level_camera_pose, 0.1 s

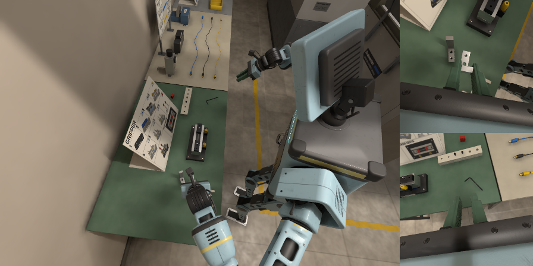R 269 747 842, -67 74 6, 10 0 100, 18. L 22 832 263, -7 82 57, 99 0 13, 20. Base. Camera 984, 5 85 53, 100 -6 0
R567687460433574506510500600018 L506708316493582557599500513020 B500500500

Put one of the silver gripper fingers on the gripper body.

R567687460433574506509501600018 L507705328494582557600500509000
